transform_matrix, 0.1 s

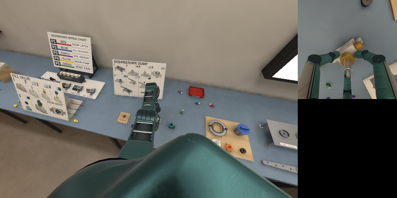R 331 -384 892, 3 -4 -100, 79 -61 5, 46, tips 0 -31 152, 27 16 152, -28 16 152. Base. Head -49 54. Camera 78 -55 1678, 38 -44 -81, -75 -66 0
matrix: 0.612 0.790 0.033 0.331 0.791 -0.611 -0.035 -0.384 -0.008 0.047 -0.999 0.892; gripper: 0.046; thumb: 0.000 -0.031 0.152; index: 0.027 0.016 0.152; middle: -0.028 0.016 0.152
base: 0.000 0.000 0.000
head: -0.849 0.951

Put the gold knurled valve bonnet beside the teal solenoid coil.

matrix: 0.895 0.446 0.022 0.331 0.447 -0.894 -0.042 -0.384 0.001 0.047 -0.999 0.892; middle: -0.027 0.016 0.152
